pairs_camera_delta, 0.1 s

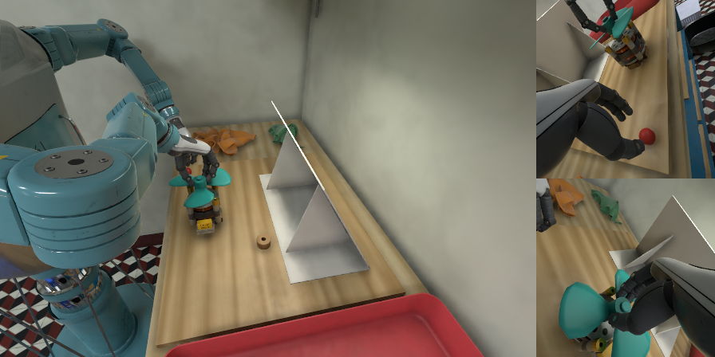R -174 0 654, 1 82 57, 79 -36 50, 23, tips 16 26 124, 24 63 125, 6 65 125. L -284 -68 876, 0 80 60, -76 -39 52, 42, tips 15 -18 124, 24 -76 125, 6 -76 125. Base. Camera 547, 1 -80 -60

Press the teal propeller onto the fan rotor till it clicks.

R: position x=+0 y=+0 z=+0 rotation rx=-0.1 ry=-0.1 rz=+0.1 grip=-15 thumb thumb_x=+2 thumb_y=+19 thumb_z=-5 index index_x=-2 index_y=-9 index_z=-3 middle middle_x=+0 middle_y=-9 middle_z=-3 | L: position x=+0 y=+0 z=+0 rotation rx=+0.0 ry=+0.3 rz=+0.3 grip=-1 thumb thumb_x=+0 thumb_y=+0 thumb_z=+0 index index_x=+0 index_y=+0 index_z=+0 middle middle_x=+0 middle_y=+0 middle_z=+0
